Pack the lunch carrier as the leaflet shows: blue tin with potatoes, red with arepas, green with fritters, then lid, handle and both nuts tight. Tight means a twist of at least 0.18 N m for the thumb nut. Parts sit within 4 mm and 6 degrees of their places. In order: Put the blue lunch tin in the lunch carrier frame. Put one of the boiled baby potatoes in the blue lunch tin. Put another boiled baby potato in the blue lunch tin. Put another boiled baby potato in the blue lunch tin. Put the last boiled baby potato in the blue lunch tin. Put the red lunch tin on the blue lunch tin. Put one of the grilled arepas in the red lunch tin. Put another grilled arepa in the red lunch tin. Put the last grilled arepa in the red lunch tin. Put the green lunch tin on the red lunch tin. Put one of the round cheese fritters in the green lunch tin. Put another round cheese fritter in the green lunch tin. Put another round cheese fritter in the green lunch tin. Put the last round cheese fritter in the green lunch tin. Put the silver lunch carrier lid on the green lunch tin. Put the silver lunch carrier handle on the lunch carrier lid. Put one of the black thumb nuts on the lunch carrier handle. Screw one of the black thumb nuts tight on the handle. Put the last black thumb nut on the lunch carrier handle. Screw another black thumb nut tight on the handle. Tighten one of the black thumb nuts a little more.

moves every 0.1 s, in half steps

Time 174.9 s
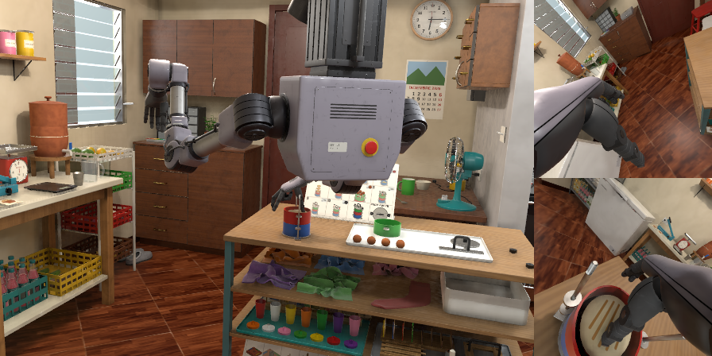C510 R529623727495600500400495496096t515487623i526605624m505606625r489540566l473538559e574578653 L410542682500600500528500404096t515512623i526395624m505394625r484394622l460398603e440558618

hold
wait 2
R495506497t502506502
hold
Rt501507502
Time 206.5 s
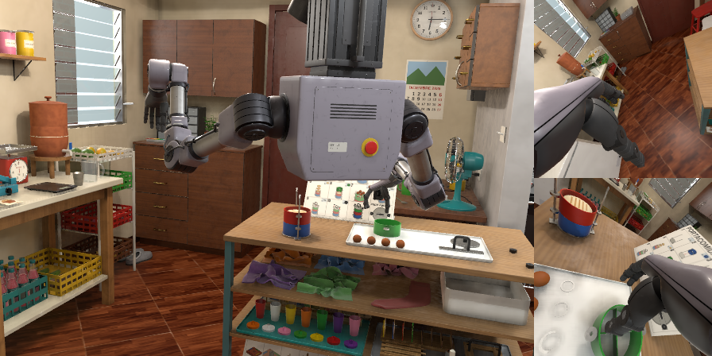C510 R624621736499600500426499568078t515500625i525594626m505593625r489540566l473538560e642583642 L410542682500600500528500404096t515512623i526395624m505394625r484394622l460398603e440558618

R597532511499524497500
R563538507501516498500
R529540503
R504526501
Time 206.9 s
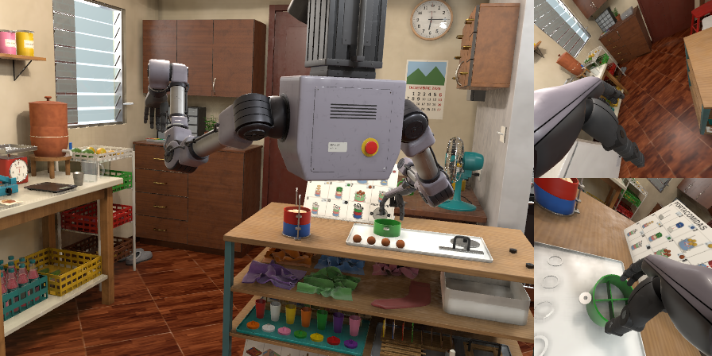C510 R638628738499600500435499576078t515500625i525594626m505593625r489540566l473538560e646581641 L410542682500600500528500404096t515512623i526395624m505394625r484394622l460398603e440558618

R500510500
hold
hold
Rt500496500m500508500
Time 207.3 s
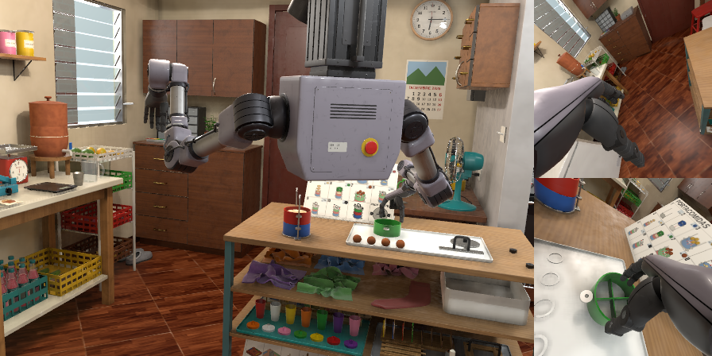C510 R638630738500600501435499576078t515500625i525594626m505594625r489540566l473538560e646581641 L410542682500600500528500404096t515512623i526395624m505394625r484394622l460398603e440558618

Rm500514499
Rm500514498
Rm500514497
Rm500514496
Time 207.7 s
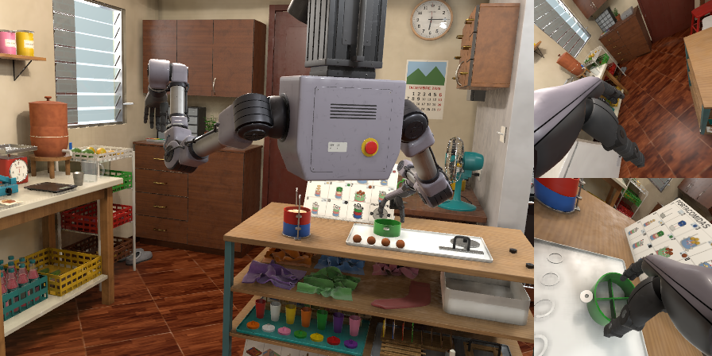C510 R638630738500600501435499576091t515496625i525594626m505612623r489540566l473538560e646581641 L410542682500600500528500404096t515512623i526395624m505394625r484394622l460398603e440558618

Rm500514496
Rm500511496
Rm500508498
Rm500506498
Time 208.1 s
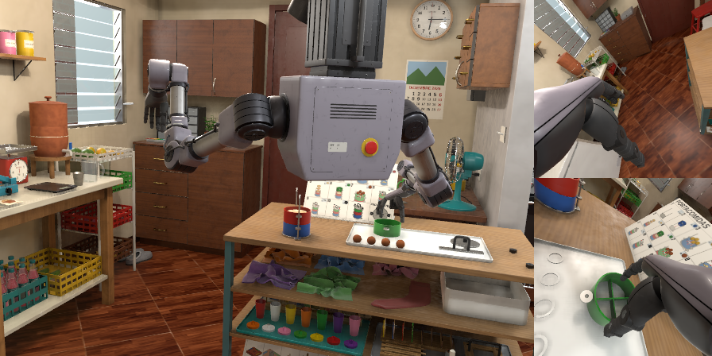C510 R638630738500600501435499576096t515497625i525594626m505627619r489540566l473538560e646581641 L410542682500600500528500404096t515512623i526395624m505394625r484394622l460398603e440558618

Rm500505499
Rm500505499
Rm500504499
R500504500m500505498
R499522502498502499500m500505498
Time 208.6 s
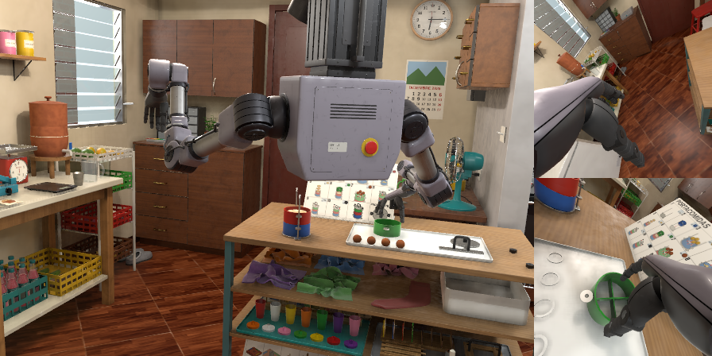C510 R638630738500600500435500576096t515497625i525594626m505635616r489540566l473538560e646581641 L410542682500600500528500404096t515512623i526395624m505394625r484394622l460398603e440558618

R499542502m500504498
R497548501
R500540500
R500522500
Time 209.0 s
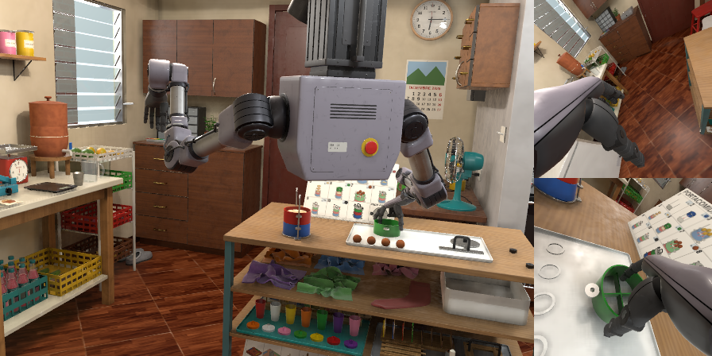C510 R638639738500600500435500576096t515497625i525594626m505638615r489540566l473538560e642583642 L410542682500600500528500404096t515512623i526395624m505394625r484394622l460398603e440558618

R500508500
R500502500
hold
Rt500510500m500491505
Rt500515500m500486508
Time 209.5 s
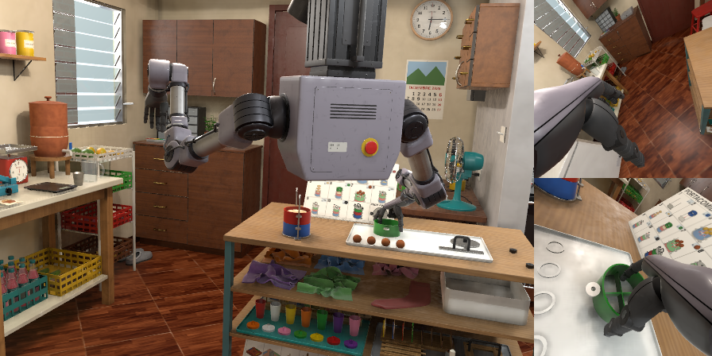C510 R638640738500600500435500576096t515499625i525594626m505635616r489540566l473538560e642583642 L410542682500600500528500404096t515512623i526395624m505394625r484394622l460398603e440558618

Rm500486507
Rt500507499m500486506
Rt500510500m500486506
Rt499512501m500486506
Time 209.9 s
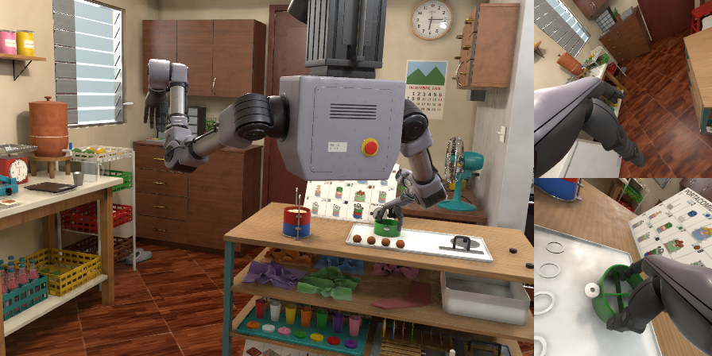C510 R638639738500600500435500576089t515505624i525594626m505626621r489540566l473538560e642583642 L410542682500600500528500404096t515512623i526395624m505394625r484394622l460398603e440558618

Rt499514501m500485505
Rt498514502
hold
Rt498517501m500486505
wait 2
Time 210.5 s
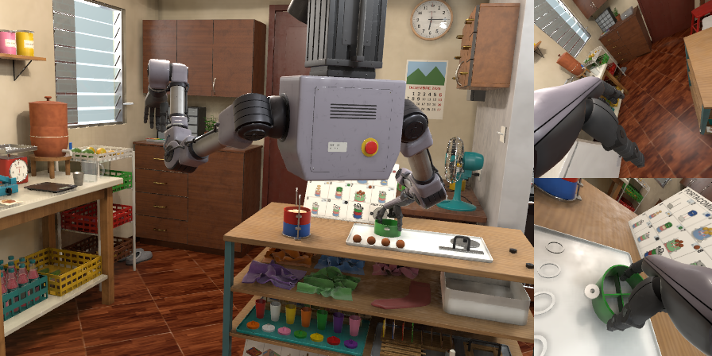C510 R638639738501600500435501576089t513505626i525594626m505625621r489540566l473538560e642583642 L410542682500600500528500404096t515512623i526395624m505394625r484394622l460398603e440558618

R500474500
R496444499
R479418498502498501500
R456412494502496501500
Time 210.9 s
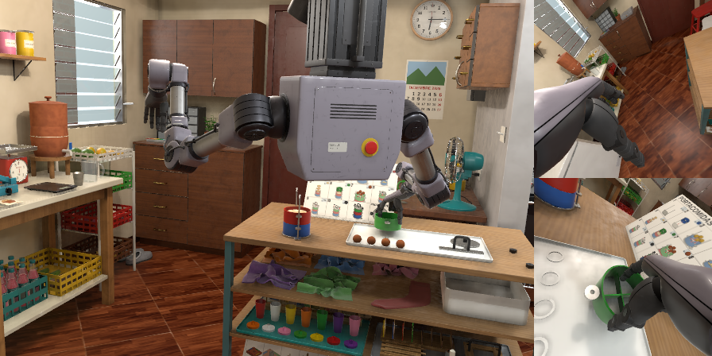C510 R637630738501600500435500576090t512505626i525594626m505625621r489540566l473538560e645582641 L410542682500600500528500404096t515512623i526395624m505394625r484394622l460398603e440558618

R426426488499492502500
R405446486499490502500
R392458484500490500500
R392460484500490500500
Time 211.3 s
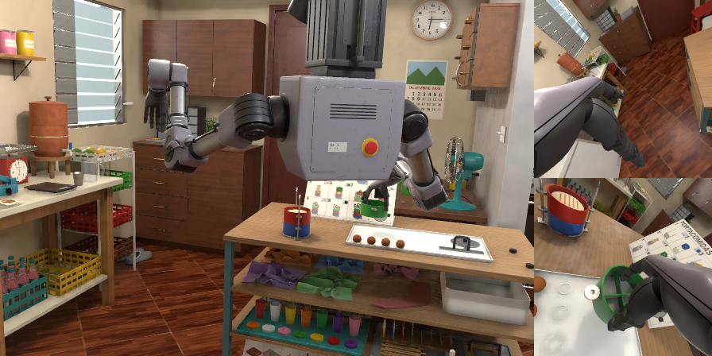C510 R619617735501600500431500572089t512505626i525594626m505625621r489540566l473538560e640586640 L410542682500600500528500404096t515512623i526395624m505394625r484394622l460398603e440558618

R394458485500488500500
R394458485499488502500
R395460484499490502500
R395460484500490500500
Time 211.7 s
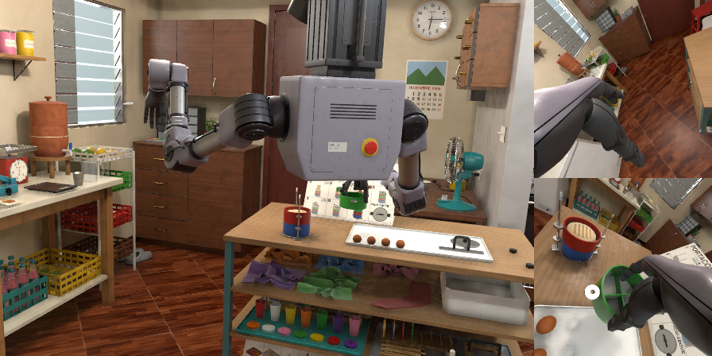C510 R596609732500600500425500566089t512505626i525594626m505625621r489540566l473538560e624590643 L410542682500600500528500404096t515512623i526395624m505394625r484394622l460398603e440558618

R394460485500490500500
R394460485500490500500
R395458484500490500500
R395458484500488500500
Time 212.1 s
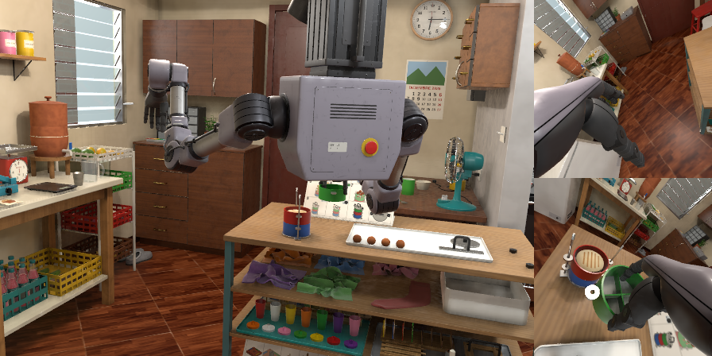C510 R574601728501600500421500561089t512505626i525594626m505625621r489540566l473538560e602591646 L410542682500600500528500404096t515512623i526395624m505394625r484394622l460398603e440558618

R395460484500488500500
R396462485500490500500
R396460485500490500500
R405464486500490500500
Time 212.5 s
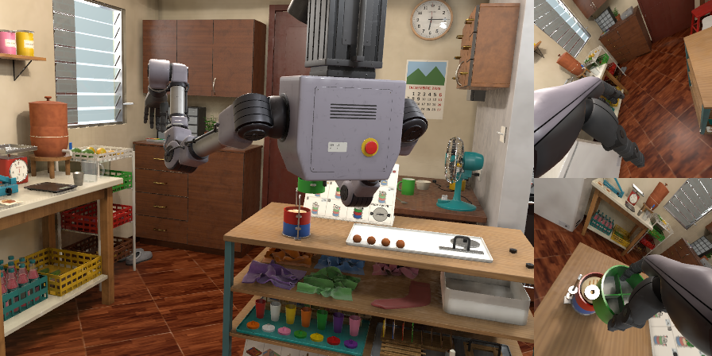C510 R552592725501600500416500555089t512505626i525594626m505625621r489540566l473538560e580586647 L410542682500600500528500404096t515512623i526395624m505394625r484394622l460398603e440558618

R432484490
R458504493500496500500
R482510498
hold
